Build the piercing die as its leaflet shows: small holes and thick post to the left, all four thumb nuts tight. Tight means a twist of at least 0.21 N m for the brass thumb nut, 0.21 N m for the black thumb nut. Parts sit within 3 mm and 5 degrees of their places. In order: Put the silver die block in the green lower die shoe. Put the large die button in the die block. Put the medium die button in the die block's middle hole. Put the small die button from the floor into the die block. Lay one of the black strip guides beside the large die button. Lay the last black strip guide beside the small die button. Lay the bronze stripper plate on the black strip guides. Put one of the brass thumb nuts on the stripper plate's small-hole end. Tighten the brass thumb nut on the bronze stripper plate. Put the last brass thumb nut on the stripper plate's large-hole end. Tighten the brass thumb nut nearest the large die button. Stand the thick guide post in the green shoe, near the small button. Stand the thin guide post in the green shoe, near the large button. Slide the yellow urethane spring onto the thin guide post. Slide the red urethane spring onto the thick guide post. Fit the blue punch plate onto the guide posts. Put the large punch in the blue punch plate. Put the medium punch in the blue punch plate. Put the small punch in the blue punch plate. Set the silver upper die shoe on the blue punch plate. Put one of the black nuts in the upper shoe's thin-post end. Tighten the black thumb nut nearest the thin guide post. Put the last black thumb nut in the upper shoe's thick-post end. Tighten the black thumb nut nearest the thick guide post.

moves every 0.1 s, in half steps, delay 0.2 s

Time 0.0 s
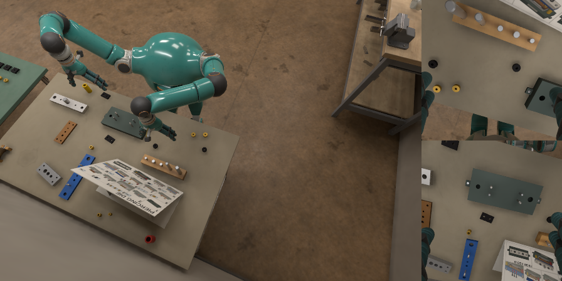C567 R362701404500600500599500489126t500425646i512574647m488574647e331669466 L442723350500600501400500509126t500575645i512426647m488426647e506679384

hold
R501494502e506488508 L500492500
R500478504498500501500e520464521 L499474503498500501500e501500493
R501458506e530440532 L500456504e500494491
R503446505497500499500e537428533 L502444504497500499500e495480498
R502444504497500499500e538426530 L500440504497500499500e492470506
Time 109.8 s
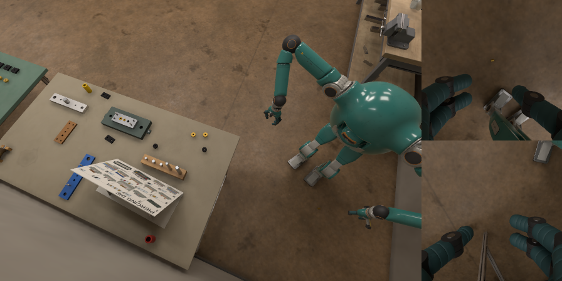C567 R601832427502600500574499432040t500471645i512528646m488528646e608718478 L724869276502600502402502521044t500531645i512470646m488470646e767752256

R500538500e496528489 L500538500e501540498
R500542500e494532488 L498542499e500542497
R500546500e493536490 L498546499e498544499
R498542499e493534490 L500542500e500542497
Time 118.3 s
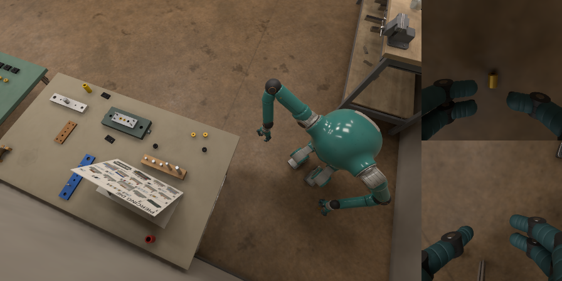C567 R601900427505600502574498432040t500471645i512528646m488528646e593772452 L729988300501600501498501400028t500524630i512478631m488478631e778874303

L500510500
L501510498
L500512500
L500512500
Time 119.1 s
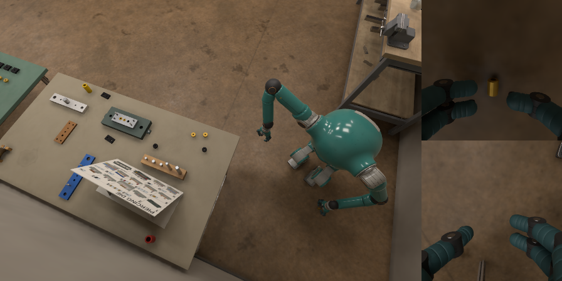C567 R601900427505600502574498432040t500471645i512528646m488528646e593772452 L729993300501600501498501400028t500524630i512478631m488478631e775877304

L500512500
L502510501
L500510500
L500512500
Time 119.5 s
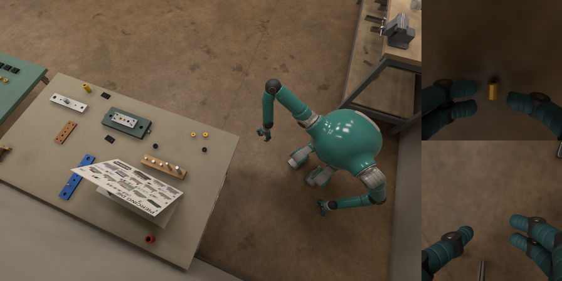C567 R601900427505600502574498432040t500471645i512528646m488528646e593772452 L729996300501600501498501400028t500524630i512478631m488478631e773878305

L500512500
L500510500
L500510500
L500510500
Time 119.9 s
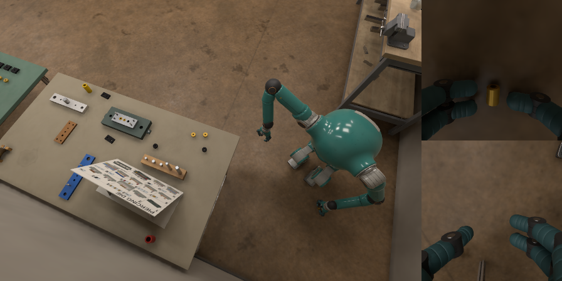C567 R601900427505600502574498432040t500471645i512528646m488528646e593772452 L729998300501600501498501400028t500524630i512478631m488478631e771880305

L500510500
L500500500
hold
hold
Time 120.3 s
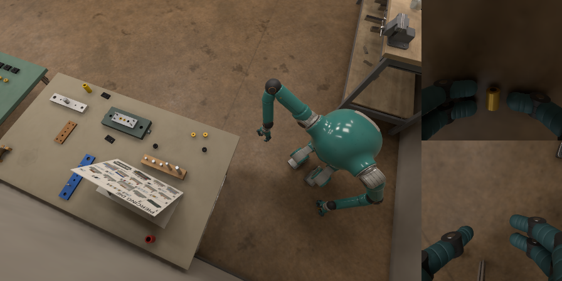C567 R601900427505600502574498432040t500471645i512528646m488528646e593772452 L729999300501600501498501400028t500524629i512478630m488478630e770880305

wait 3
Lt500499500i500502500m500503500
Lt500496500i500505500m500505500
Lm500505500
L500502500t500496500i500505500m500505500
Lt500497500i500505500m500505500
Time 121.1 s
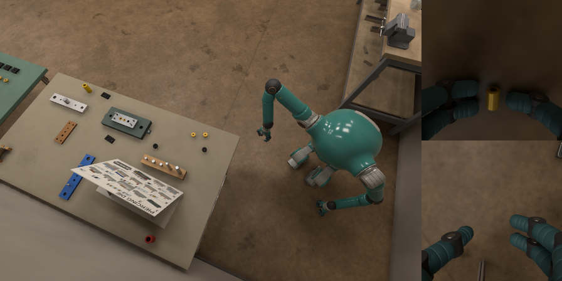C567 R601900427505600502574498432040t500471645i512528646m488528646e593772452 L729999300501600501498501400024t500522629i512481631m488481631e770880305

Lt500497500i500505500m500505500
Lt500497500i500505500m500505500
Lt500496500i500505500m500505500
Lt500496500i500505500m500505500
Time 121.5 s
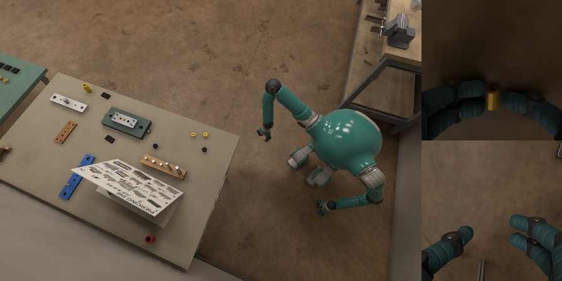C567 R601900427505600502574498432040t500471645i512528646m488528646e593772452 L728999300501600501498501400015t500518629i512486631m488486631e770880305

Lt500496500i500505500m500505500
Lt500500499i500501499m500501499
Lt500498498i500502498m500502498
Lt500497498
Lt500496499i500503499m500503499
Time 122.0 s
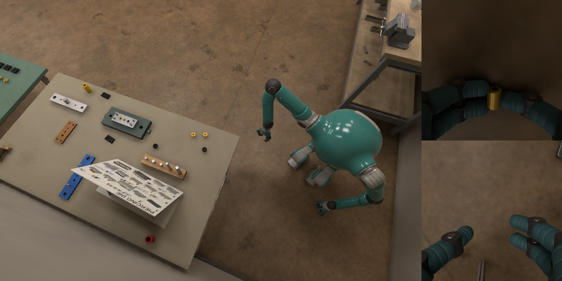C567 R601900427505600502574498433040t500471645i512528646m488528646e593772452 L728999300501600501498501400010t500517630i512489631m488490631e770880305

L500500500t500496499
hold
hold
Re497496488 L500496500
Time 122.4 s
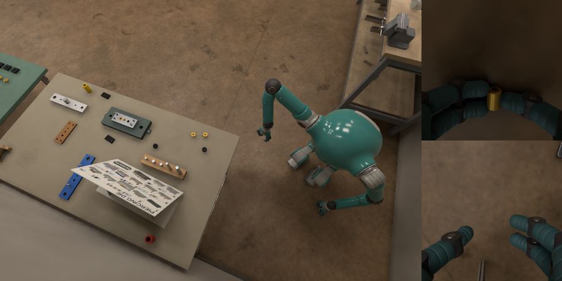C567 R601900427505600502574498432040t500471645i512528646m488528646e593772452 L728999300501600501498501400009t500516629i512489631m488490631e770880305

L500492500t500495498i500504498m500504498
L500488500
L500484500t500494497i500505497m500505497
L500482500i500505498
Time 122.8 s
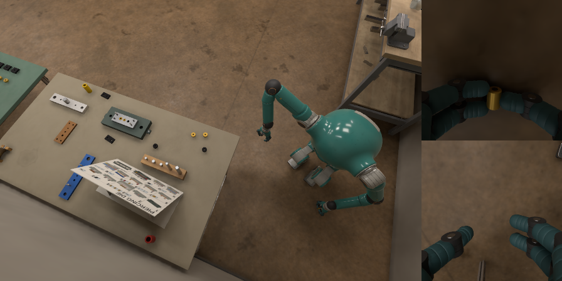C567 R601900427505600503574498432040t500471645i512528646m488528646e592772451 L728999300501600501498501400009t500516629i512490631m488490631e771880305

L500480500
L500476500m500505498
L500472500t500496499i500503499m500503499
L500480500t500496498
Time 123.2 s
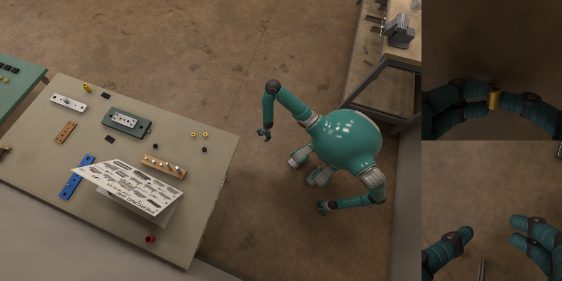C567 R601900427505600502574498432040t500471645i512528646m488528646e593772451 L728995300501600501498501400008t500515629i512490631m488490630e774878305

L500494500
Li500504498
hold
L500498500500502500500
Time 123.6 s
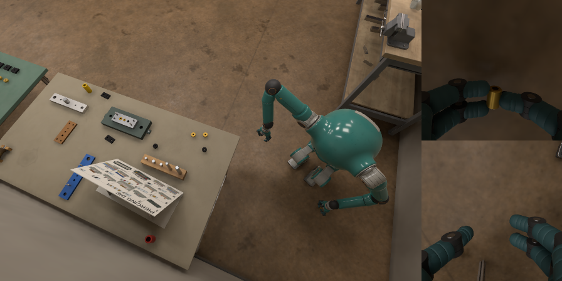C567 R601900427505600502574498432040t500471645i512528646m488528646e593772451 L728991300501600501498501400008t500515630i512490631m488490631e776876305

L499488494500508500500
L498474489500516500500t500497498i500503498
L498460483500526500500
L497448478499532502500
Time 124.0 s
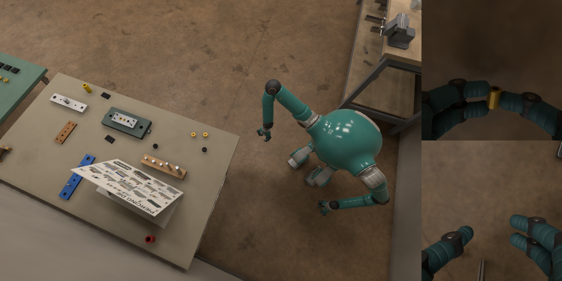C567 R601900427505600502574498432040t500471645i512528646m488528646e593772451 L728990300501600501496501400008t500515630i512490631m488490631e776875304

L495442474499536502500e513460442
L494442475500536500500e509458439
L494444475500536500500t500496498e505458441
L497444475500534500500
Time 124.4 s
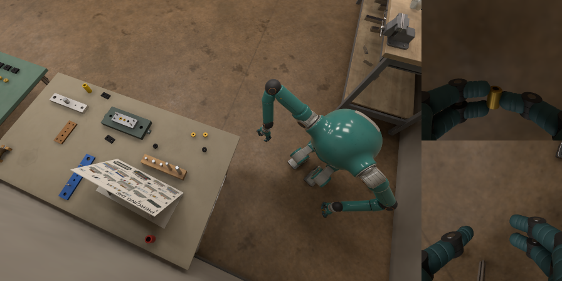C567 R601900427505600502574498432040t500471645i512528646m488528646e593772451 L727978294500600500470500405008t500516630i512490631m488490631e780868294

L497442475500534500500
L495442476500536500500
L495442476500536500500
L497444475498536499500
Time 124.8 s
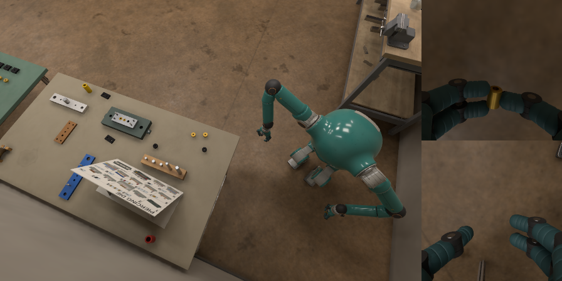C567 R601900427505600502574498432040t500471645i512528646m488528646e592772451 L726965289500600500446500416008t500516630i512490631m488490631e781859282

L495444474498536499500
L494442475500536500500e482438444
L495442476500534500500e478434446
L494444475500534500500
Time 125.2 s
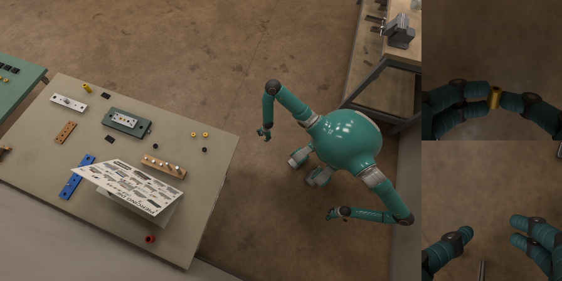C567 R601900427505600502574498432040t500471645i512528646m488528646e592772451 L725952283501600499425500434008t500516630i512490630m488490631e780847271

L495444474500536500500
L495444476500534500500
L497454480500528500500
L498466486500520500500
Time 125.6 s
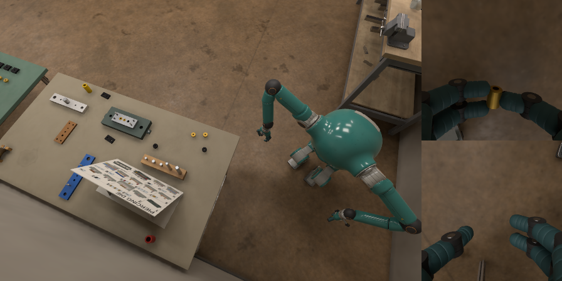C567 R601900427505600502574498432040t500471645i512528646m488528646e593772451 L724940278501600499410500457008t500516630i512490630m488490631e775832260

L499482492500512500500
hold
L500500500
hold
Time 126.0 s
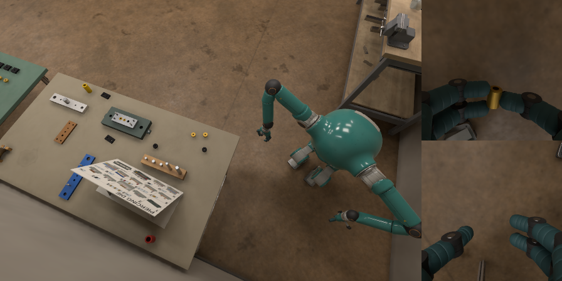C567 R601900427505600502574498432040t500471645i512528646m488528646e593772451 L723933275500600499405500470008t500516630i512490630m488490631e770821255

hold
R500496500 L500496500
R500490500e500488497 L498490499e505492504
R500484500e501482498 L498484499e513490510
R500478500e502478501 L501478498e518486513
R500472500e503472502 L501472498e518480513
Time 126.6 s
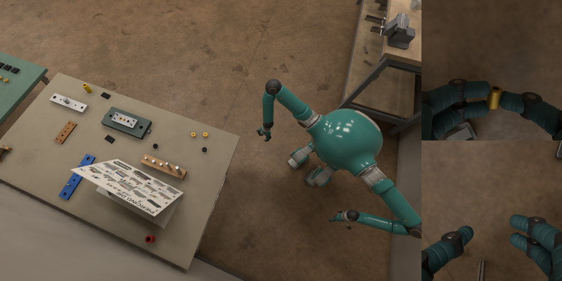C567 R601899427505600502574498433040t500471645i512528646m488528646e593770450 L723932275500600499405500469008t500516630i512490630m488490631e770820255

R500464500e506464505 L498464499e519476514
R500460500e507458500 L500460500e518470513
R500454500499500502500e510452497 L500454500499500502500e516464512
R500452500e510452500 L500454500e516464512
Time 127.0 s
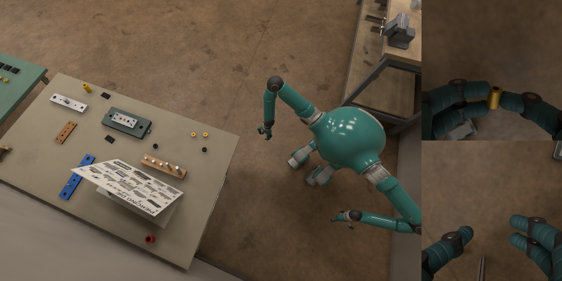C567 R601893427505600502574498432040t500471645i512528646m488528646e594764450 L723926275500600499405500469008t500516630i512490630m488490631e774816258

R500456500e507458508 L500456500e515468514
R498456499e507460510 L498456499e513468512
R500458500e508462513 L499458502e513470512
R500460500e506466515 L500460500e513472512
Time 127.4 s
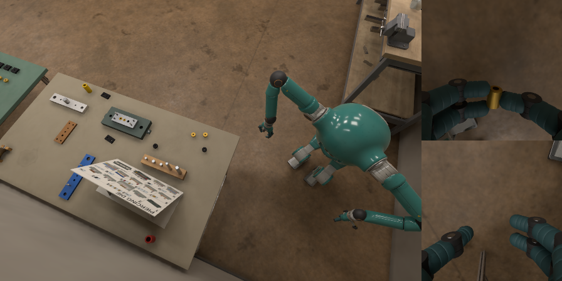C567 R601881427504600502574498432040t500471645i512528646m488528646e596753450 L723914275500600498405499469008t500516630i512490630m488490631e777808260

R500460500e505466516 L501460498e512470511
R500460500e506468519 L498460499e512470511
R500458500e507468520 L499458502i500502499e512470511
R500458500e508466519 L500458500e510468510
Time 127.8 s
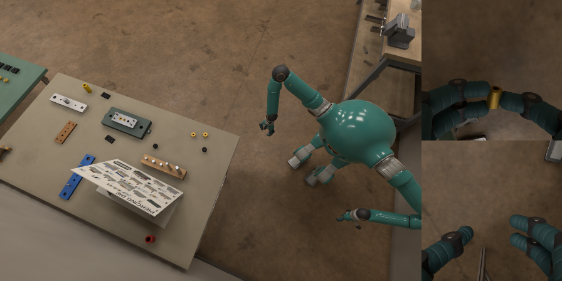C567 R601872427504600502574498432040t500471645i512528646m488528646e597745453 L723905275500600498405499469008t500516630i512490630m488490631e780801263

R500460500e508470519 L500460500e510468510
R500462500e506472519 L500462500e508470509
R500460500e507470518 L500460500e507468508
R500460500e508470519 L500460500e507466508
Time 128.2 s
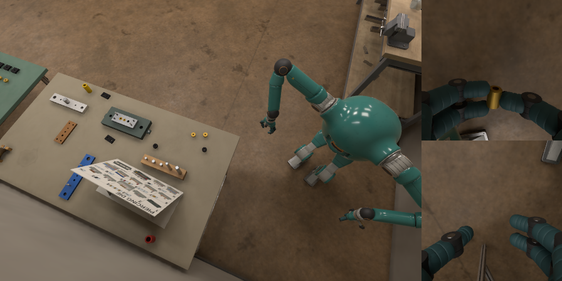C567 R601863427504600502574498432040t500471645i512528646m488528646e599738458 L723896275499600498405499469008t500516630i512490631m488490631e782794265

R498462499e507472518 L500462500e507468508
R500458500e508468516 L498458499e507466508
R500454500e509464514 L498454499e505462506
R500458500e508470519 L500458500e505464506
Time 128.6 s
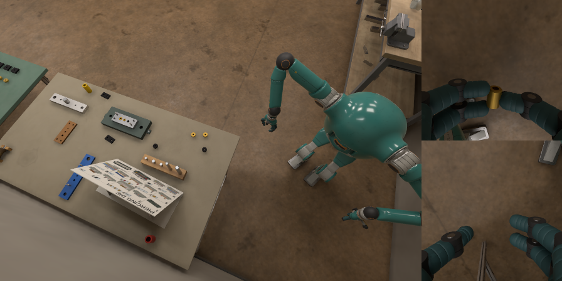C567 R600854427504600502574498432040t500471645i512528646m488528646e600731462 L723887275500600498405499469008t500516630i512490631m488490631e784787267

R500458500e508470516 L502458501e505466506
R500458500e508470516 L500458500e506466505
R500460500e507472518 L500460500e504466505
R500460500e507472518 L500458500e504464505
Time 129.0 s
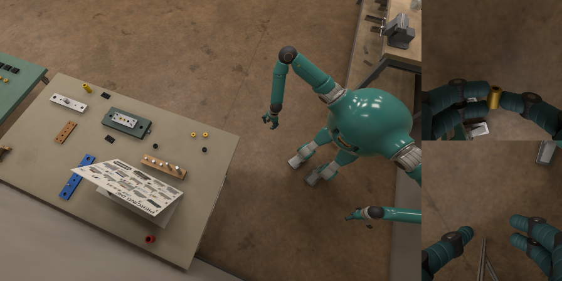C567 R600845427504600502574498433040t500471645i512528646m488528646e602724465 L723877275500600498405499469008t500516630i512490631m488490631e785779268

R497456500e508468516 L498454499e505462504
R498456499e508470519 L498458499e504464505
R500456500e510474523 L498458499e505466506
R502456501e510474523 L500456500e505464506
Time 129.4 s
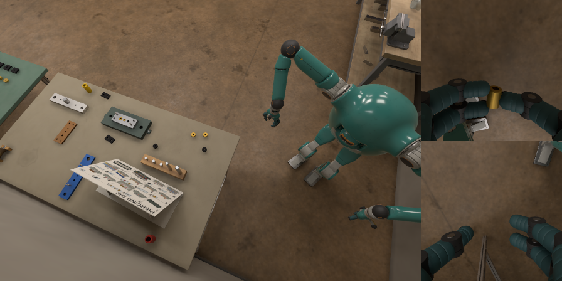C567 R600837427504600502574498433040t500471645i512528646m488528646e604717469 L723869275500600498405499469008t500516630i512490631m488490631e786771269

R500458500e511478526 L500458500e505464506
R499454502e512476524 L500456500e505462506
R497454500e517492538 L498456499e505462506
R498456499e521508548 L498454499e505462506
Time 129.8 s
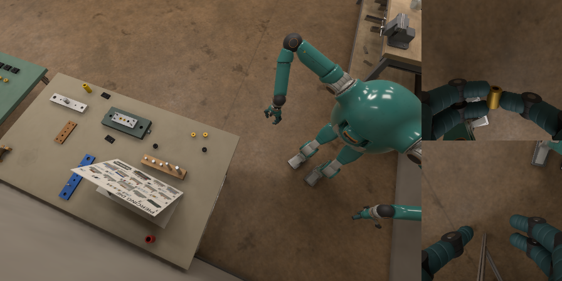C567 R600826427504600502574498433040t500471645i512528646m488528646e606712474 L723859275499600498405499469008t500516630i512490631m488490631e787764271

R500460503e522514547 L498458499499500502500e505466506
R499464502499502502500e522520544 L500464500e506470509
R500460500e521518538 L500462500e504470511
R500456500e520510530 L500456500e504466511
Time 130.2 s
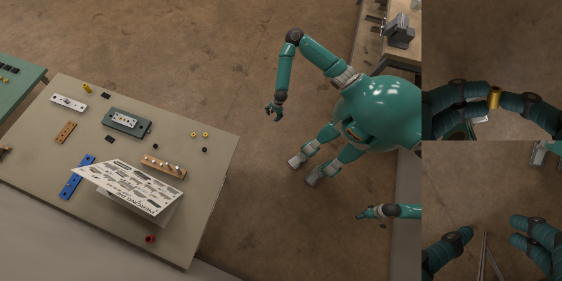C567 R600816427504600502574498432040t500471645i512528646m488528646e610712483 L722849274499600498405498469008t500516630i512490631m488490631e788756272

R502456501e519506524 L500456500e504466511
R502460501e517504520 L500460500e505470514
R499464502e518506516 L500464500e504474515
R500468500e518512513 L502468501e504478518
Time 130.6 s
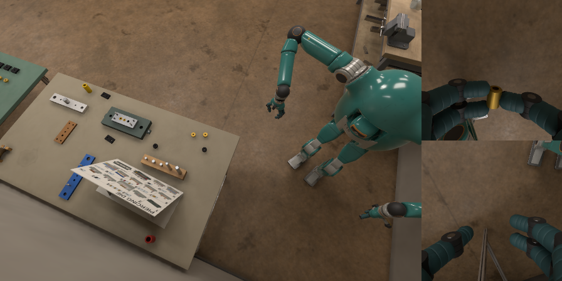C567 R600807427504600501573498432040t500471645i512528646m488528646e615714490 L722840274499600498405498469008t500516630i512490631m488490631e789748275

R503478502501500498500e514512508 L503476502501500498500e504484515
R503484502e509504504 L503484502e502490511
R502492501501500498500e504502501 L503492502501500498500e501494506
R502496501 L503496502501500498500
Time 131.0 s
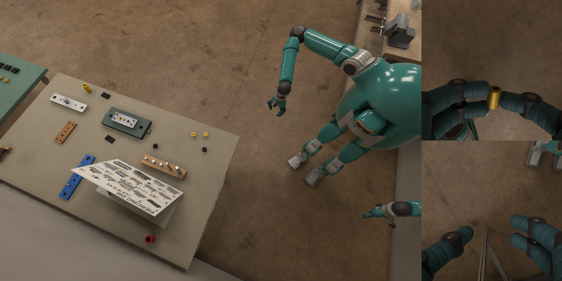C567 R600801427504600502574498432040t500471645i512528646m488528646e619716493 L723834275499600498405499469008t500516630i512490631m488490631e790743278

hold
R500498500
R498496499500500500500
hold
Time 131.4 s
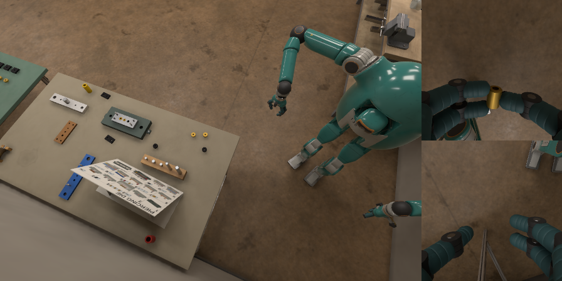C567 R601801427505600502574498432040t500471645i512528646m488528646e619716493 L724834275500600499405500469008t500516630i512490631m488490631e790743279

hold
R495486496 L490488497500510500500
R487470490500498500500 L479474494500524500500
R478452483499496502500 L466458489500540500500
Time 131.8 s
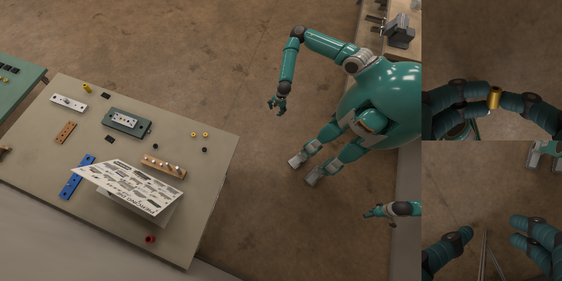C567 R601801427505600502574498432040t500471645i512528646m488528646e619716493 L724834275500600499405500469008t500516630i512490631m488490631e790743279

R470434477499496502500 L452442484500554500500
R467424475499496502500 L444434481500562500500
R467424475499494502500 L443434482500564500500
R471422475499494502500 L445434483500562500500
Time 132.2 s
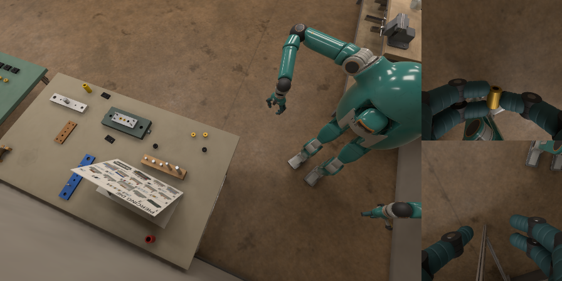C567 R596789423504600502575498434040t500471645i512528646m488528646e617712491 L715823273500600499400500504008t500516630i512490631m488490631e785739274

R476422479499494502500 L450434487500562500500
R485418484499494502500 L456434492498564499500
R497416488499494502500 L460434497498564499500
R508416493499494502500 L465434503500564500500
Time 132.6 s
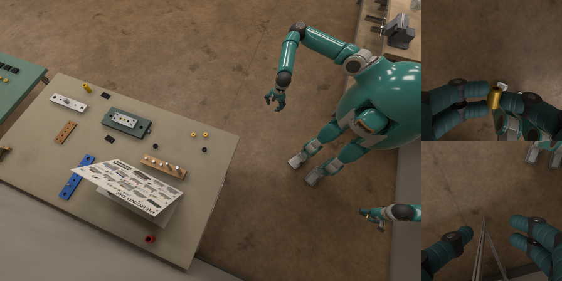C567 R590772418503600501578498438040t500471645i512528646m488528646e614708488 L703809269500600499413500550008t500516630i512490631m488490631e776733267

R518418499500494500500 L471436508500562500500
R529422505500494500500 L476436512500562500500
R537426511499494502500 L482436517500562500500
R542434511499496502500e550386510 L488442519500556500500
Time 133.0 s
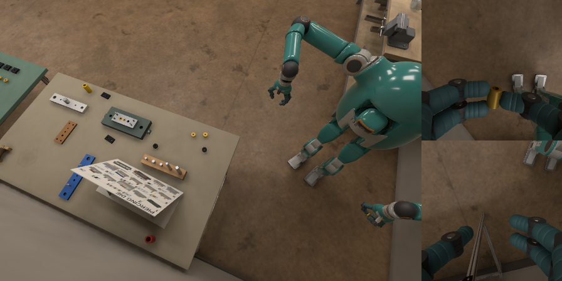C567 R592753417502600501581499442040t500471645i512528646m488528646e614699488 L696795270500600499446501584008t500516630i512490631m488490631e770727264

R538444509500496500500 L493450520500550500500
R531452509500496500500 L493456520500546500500
R528456509498496499500 L493452522500550500500
R525458507497498500500 L493444525500556500500
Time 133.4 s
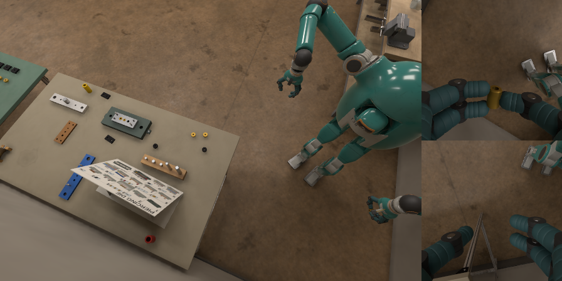C567 R600740420501600501583500444040t500471645i512528646m488528646e624675489 L693783275500600499485501599008t500516630i512490631m488490631e767721262

R516474505 L495446524500552500500
L496458519500540500500
L497476510500524500500
hold
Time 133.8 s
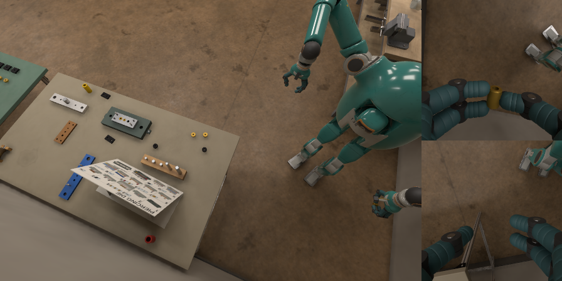C567 R605733421500600500584500445040t500471645i512528646m488528646e635662489 L692772280499600499524501597008t500516630i512490631m488490631e764716260

hold
hold
B501499499
B503496498
B505492497
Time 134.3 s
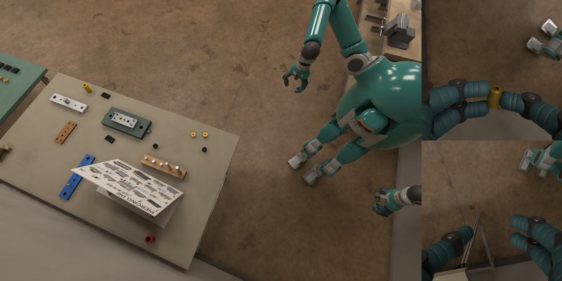C567 R605733421500600500584500445040t500471645i512528646m488528646e635662489 L692770280499600499530501595008t500516630i512490631m488490631e764715260

B508488495
B510484493
R499500502 B513481492
B515478491
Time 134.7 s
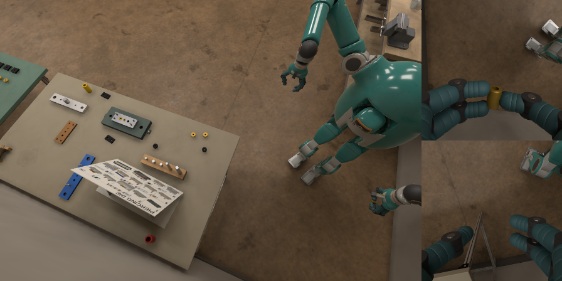C567 R601733423500600500583500445040t500471645i512528646m488528646e632663491 L687770282499600499531501595008t500516630i512490631m488490631e759715261

B516475489
B518472488
B520469487
Lt500496497i500502500m500502499 B521468486
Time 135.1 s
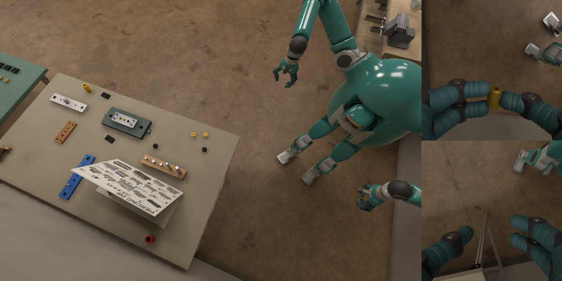C567 R592733431500600500582500442040t500471645i512528646m488528646e624662497 L673770286499600499534501594008t500516630i512490631m488490631e744715264

B522466485
B523464485
B524462484
B524462484
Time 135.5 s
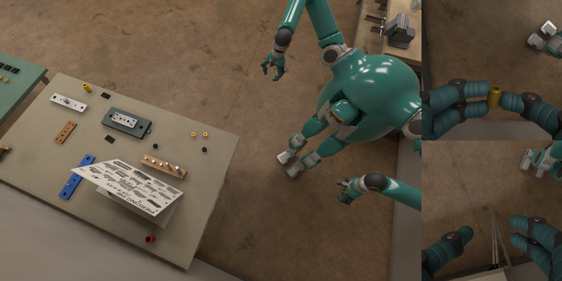C567 R577733442500600500579500439040t500471645i512528646m488528646e613662507 L653770294499600499538501593008t500515629i512490631m488490631e723715268

B524462484
B525462484
B525462483
B524462483
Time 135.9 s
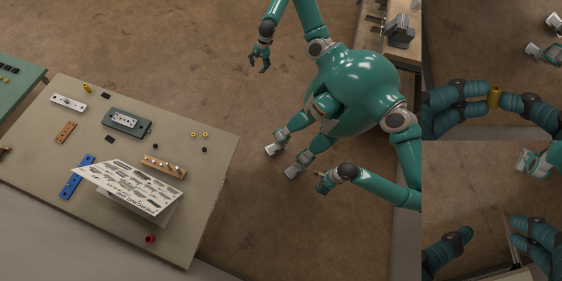C567 R561733456500600500576499435040t500471645i512528646m488528646e600662519 L630770305499600499542501591008t500515628i512490632m488490631e698715276

B523463484
B523465485
B522467486
Lt500497499i500503498 B521468487
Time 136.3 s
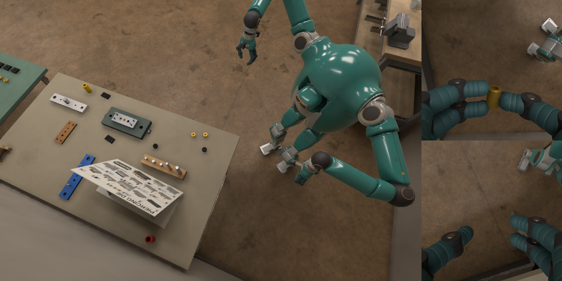C567 R546733471500600500573499431040t500471645i512528646m488528646e588662532 L607770317499600499547501588008t500515628i512490632m488490631e674715284

L500500500 B519470488
B517473488
B515476489
B514479491
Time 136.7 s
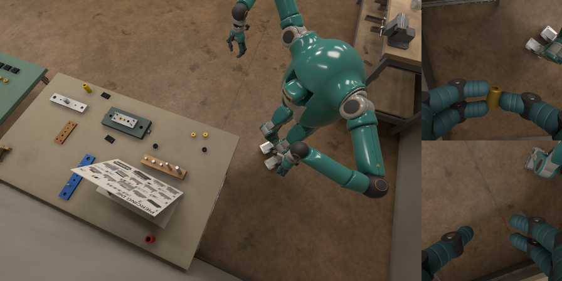C567 R535733482500600500570500429040t500471645i512528646m488528646e578662543 L590770326499600499550501587008t500515629i512490631m488490631e654715291

B512483493
B509486494
B507489495
B505493497
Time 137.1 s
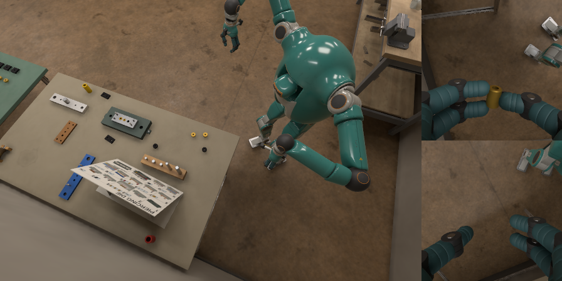C567 R526733493500600499568499426040t500471645i512528646m488528646e572662551 L575770335499600499553501585008t500515629i512490631m488490631e640715297

hold
B503498499
B509495496
B518491493
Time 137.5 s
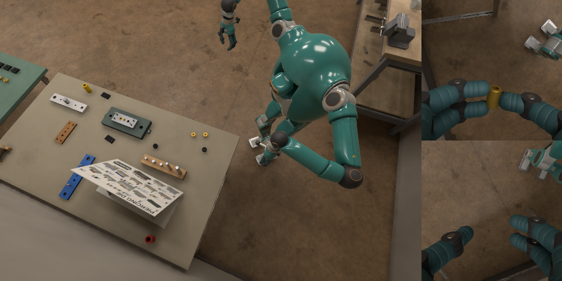C567 R523733496500600499567499426040t500471645i512528646m488528646e570662553 L571770338499600499554501584008t500515629i512490631m488490631e635715299

B527487490
B535483487
B541480484
B547477481
